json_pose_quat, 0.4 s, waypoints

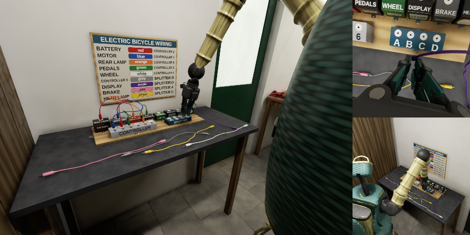R 651 -347 108, 20 3 -98, -50 -86 -13, 12. Base. Camera 194 378 408, 54 -75 -37, -80 -59 3
{"arm": {"position": [0.651, -0.347, 0.108], "rotation": [0.040, -0.959, 0.263, -0.096], "gripper": 0.012}, "base": [0.000, 0.000, 0.000]}

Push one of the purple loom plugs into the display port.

{"arm": {"position": [0.721, -0.372, 0.101], "rotation": [-0.024, -0.970, 0.190, -0.147], "gripper": 0.000}, "base": [0.000, 0.000, 0.001]}
